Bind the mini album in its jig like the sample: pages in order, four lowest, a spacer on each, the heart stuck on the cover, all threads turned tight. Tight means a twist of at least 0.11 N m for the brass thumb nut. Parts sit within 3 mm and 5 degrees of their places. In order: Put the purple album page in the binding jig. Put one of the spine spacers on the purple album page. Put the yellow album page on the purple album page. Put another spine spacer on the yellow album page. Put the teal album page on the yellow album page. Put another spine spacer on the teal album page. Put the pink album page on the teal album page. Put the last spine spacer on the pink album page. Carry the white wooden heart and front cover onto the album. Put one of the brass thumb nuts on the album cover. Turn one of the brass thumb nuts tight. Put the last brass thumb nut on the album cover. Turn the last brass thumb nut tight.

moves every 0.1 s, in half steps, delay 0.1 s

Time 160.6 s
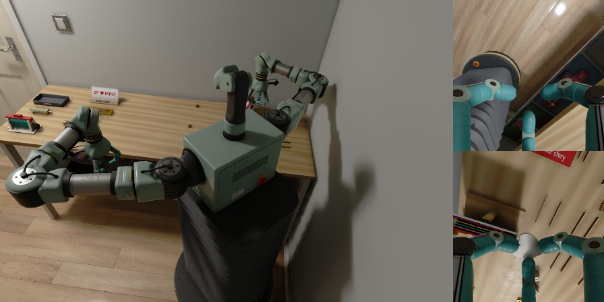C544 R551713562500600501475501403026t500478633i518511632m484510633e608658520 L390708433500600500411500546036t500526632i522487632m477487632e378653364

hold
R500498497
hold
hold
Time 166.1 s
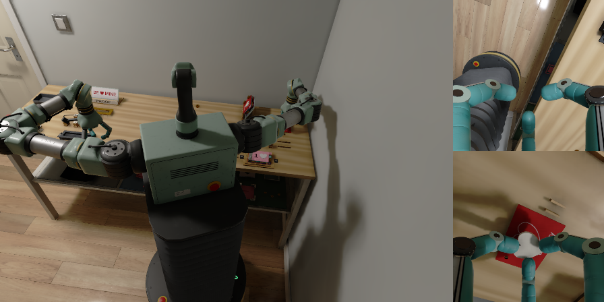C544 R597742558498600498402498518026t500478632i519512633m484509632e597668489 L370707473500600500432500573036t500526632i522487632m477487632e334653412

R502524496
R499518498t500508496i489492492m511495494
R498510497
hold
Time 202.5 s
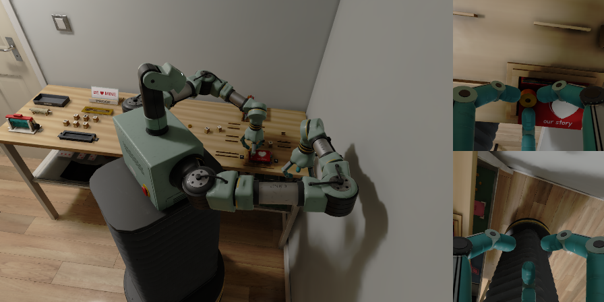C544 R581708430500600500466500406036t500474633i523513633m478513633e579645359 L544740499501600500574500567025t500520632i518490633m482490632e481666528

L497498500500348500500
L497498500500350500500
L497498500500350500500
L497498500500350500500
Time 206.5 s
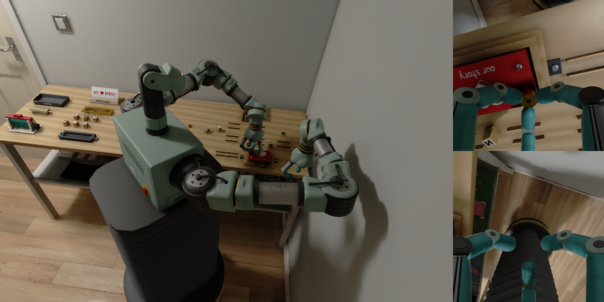C544 R581708430500600500466500406036t500474633i523513633m478513633e579645359 L544740499500600500401500484020t500518632i515491632m485491632e485650524

hold
Li501500500m499500500
Lt500501501m499500501
L497498500500474500500
L497498500500428500500
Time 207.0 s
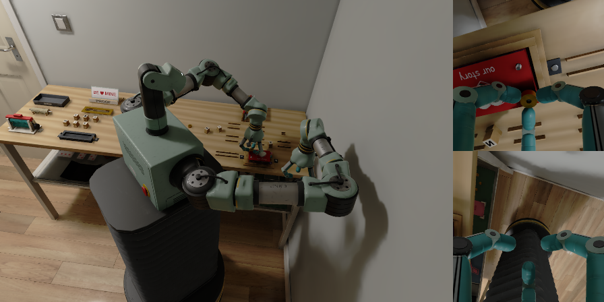C544 R581708430500600500466500406036t500474633i523513633m478513633e579645359 L544740499500600500401500483023t500520632i517491632m483490632e486650524

L497498500500384500500
L496496501499360498500e496526508
L496496501499352498500i501500501
L496498501499350498500
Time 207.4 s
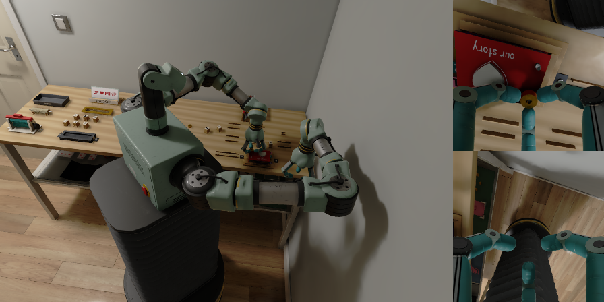C544 R581707430500600500466500406036t500474633i523513633m478513633e579645359 L544740499500600500436500423023t500520633i517491632m483490633e485652526

L497498500500350500500
L497498500500350500500
L498496501500348500500
L497498500500348500500
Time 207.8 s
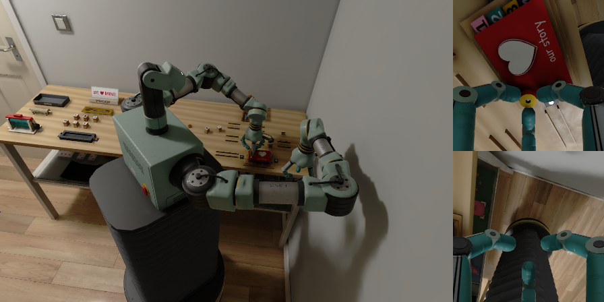C544 R581708430500600500466500406036t500474633i523513633m478513633e580645359 L544740499500600500505500400024t500520633i517491633m483490633e484654526

L497498500500348500500
L497498500500350500500
L496498501500350500500
L497498500500350500500
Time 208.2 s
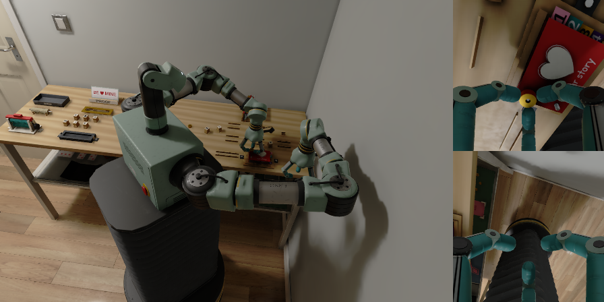C544 R581708430500600500466500406036t500474633i523513633m478513633e579645359 L544740499500600500579500439024t500520633i517491633m483490633e483658527

L497496500500350500500
L497498500500350500500
L497498500500348500500
L497498500500348500500
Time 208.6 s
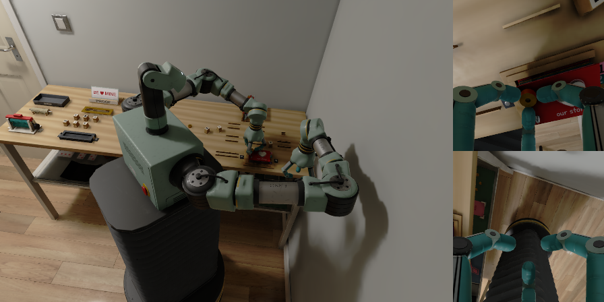C544 R581708430500600500466500406036t500474633i523513633m478513633e579645359 L544740499500600500598500519024t500520633i517491633m483490633e482662528

L496498501500348500500
L496496501500350500500
L497498500500350500500
L497498500500350500500
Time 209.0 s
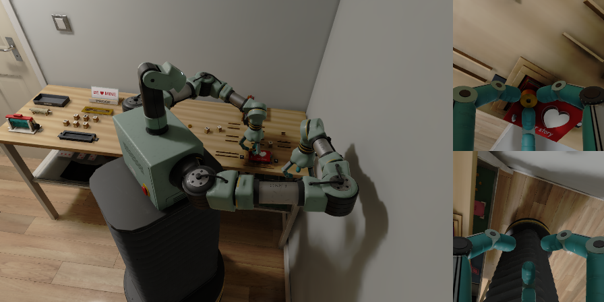C544 R581708430500600500466500406036t500474633i523513633m478513633e579645359 L544740499500600500549500587024t500520633i517491633m483490633e481666528

L497498500500350500500
L498498501500350500500
L497498500500350500500
L497498500500348500500
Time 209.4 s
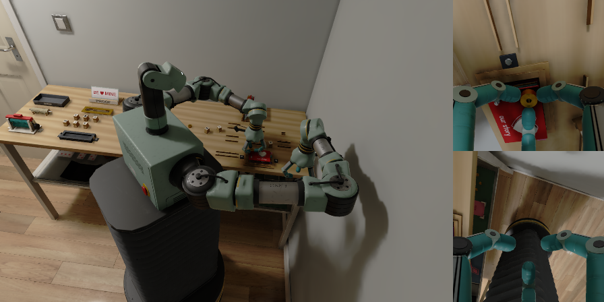C544 R581708430500600500466500406036t500474633i523513633m478513633e579645359 L544740499500600500467500594024t500520633i517491633m483490633e480671528

L497498500500348500500t500495500i495502500m505502500
L497498500500350500500
L497498500500402500500t500495500i495502500m505503500
L497498500500494500500t500500499i499501499m501501499
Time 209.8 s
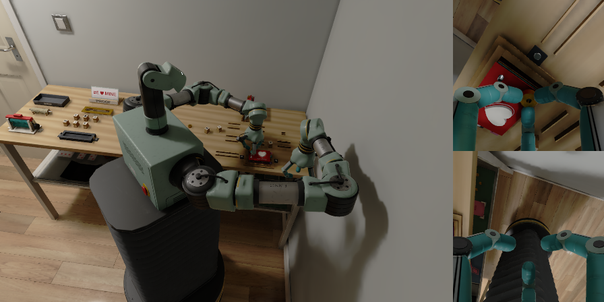C544 R581708430500600500466500406036t500474633i523513633m478513633e579645359 L544740499500600500407500536017t500517633i514492633m486491633e479677528

L497498500500584500500t500496496i493504494m507505494
L497498500500638500500t500491493i487508489m513509489
L497498500500654500500t500487492i483510487m517510486
L497496500500656500500i484510487
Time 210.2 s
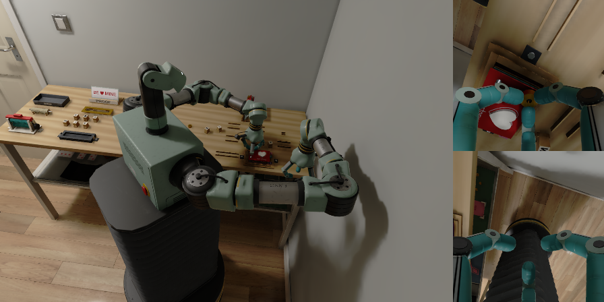C544 R581708430500600500466500406036t500474633i523513633m478513633e580645359 L544740499500600500428500569016t500516632i513492632m486492632e479676528

L497496500500656500500
L497496500500658500500
L498498501499658498500
L498498501499658498500
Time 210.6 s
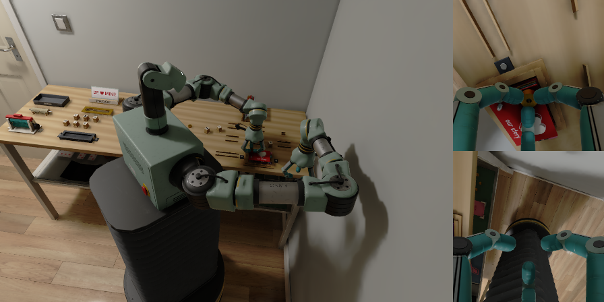C544 R581708430500600500466500406036t500474633i523513633m478513633e580645359 L544740499500600500520500598016t500516632i513492632m487491633e481668528

L497498500499656498500
L497498500500656500500
L497498500500656500500
L497498500500658500500
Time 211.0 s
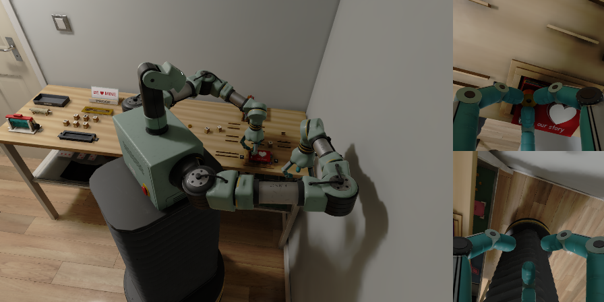C544 R581708430500600500466500406036t500474633i523513633m478513633e580645359 L544740499500600500583500556016t500516632i514492632m487491633e482664528

L497498500500658500500
L497498500500658500500
L497498500500656500500
L497498500500656500500m516512485
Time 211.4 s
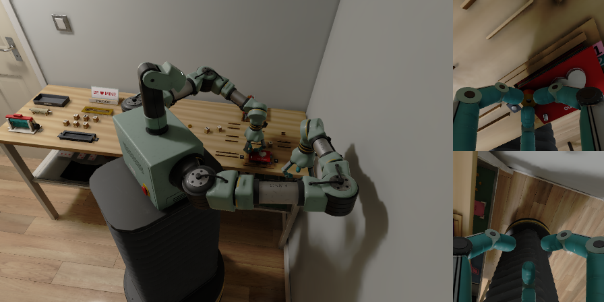C544 R581708430500600500466500406036t500474633i523513633m478513633e580645359 L544740499500600500592500460016t500516632i514492632m487491633e483658527

L497498500500656500500
L496498498500658500500
L496498498500658500500
L496498498500658500500
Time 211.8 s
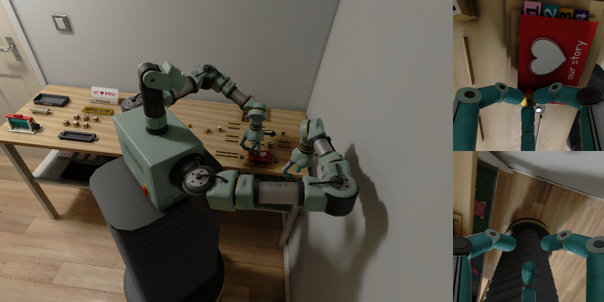C544 R581708430500600500466500406036t500474633i523513633m478513633e580645359 L544740499500600501526500403016t500516632i513492632m487492633e484654526

L496498498500656500500
L496498498500656500500
L496498498500656500500
L496498498500658500500
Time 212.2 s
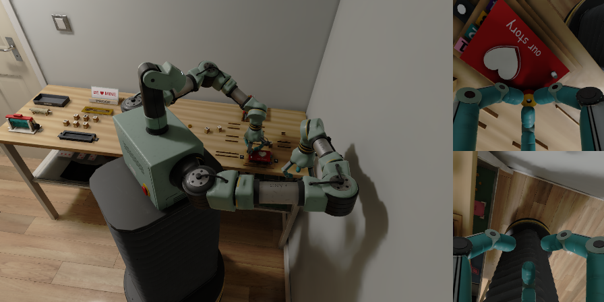C544 R581708430500600500466500406036t500474633i523513633m478513633e579645359 L544740499501600500442501419016t500516632i513492632m487492633e485651525

L496498498501642502500t500494496i492506494m509506493
L496498498501616502500t500500499i500501500m501500500
L497498500501580502500t500502500i501499500m499499500
Lt500503500i503499500m498498500
